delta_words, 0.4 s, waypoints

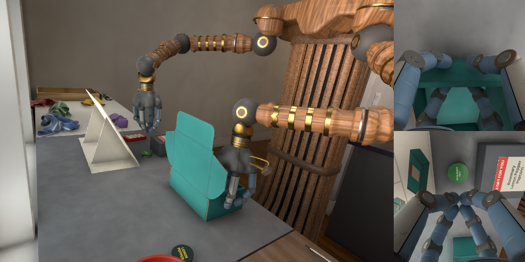R -192 320 1001, 6 100 4, 98 -5 -18, 7, tips 0 -13 179, 14 0 179, 0 13 179, -14 0 179. L 145 405 625, -6 99 -9, -11 -10 -99, 39, tips 0 29 179, 30 0 179, 0 -30 179, -29 0 179. Base. Camera 1323, 3 29 96, 99 -11 0

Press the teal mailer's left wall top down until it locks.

R right 0 open 1t500500500i500500500m500500500r500500499 L right 1 up 21 near 1 tipaway 2 cw 3 tipright 1 open 1t500500500i500501500m500500499r499500500
